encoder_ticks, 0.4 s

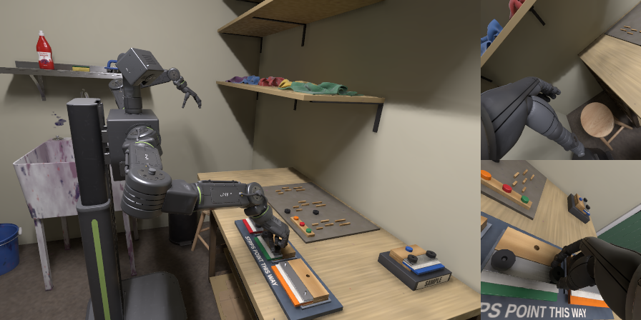R joints 105 99 -120 113 49 -52 58, 425 -499 57, 1 0 -100, 89 -46 1, 2, tips 0 29 104, 24 50 105, 5 38 58, -8 35 52, -18 34 47. L joints 38 119 -15 109 115 -69 10, 378 448 373, 0 0 -100, -100 0 0, 81, tips 13 10 103, 18 -89 104, 3 -90 105, -11 -90 102, -24 -88 86. Torso joints 666. Base. Camera 27 -1065 559, 39 87 -31, 92 -40 6
3240,3171,677,3339,2611,1455,2711,2,0,29,104,24,50,105,5,38,58,-8,35,52,-18,34,47,2483,3402,1876,3284,3355,1257,2160,81,13,10,103,18,-89,104,3,-90,105,-11,-90,102,-24,-88,86,666,0,0,2048

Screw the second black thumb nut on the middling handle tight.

3240,3171,677,3339,2610,1456,2711,0,13,38,102,18,41,100,5,38,58,-8,35,52,-18,34,48,2483,3402,1876,3284,3355,1257,2160,81,13,10,103,18,-89,104,3,-90,105,-11,-90,102,-24,-88,86,666,0,0,2048
